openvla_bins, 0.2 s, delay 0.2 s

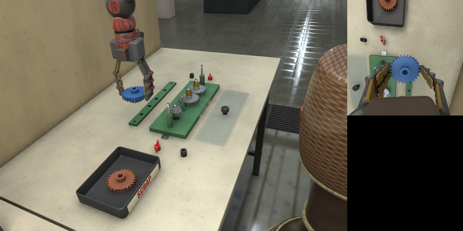R -128 -78 905, 6 83 55, -95 -13 30, 87. Base. Camera 571, -8 -83 -55

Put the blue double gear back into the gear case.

162 118 141 128 128 128 153 128 128 128
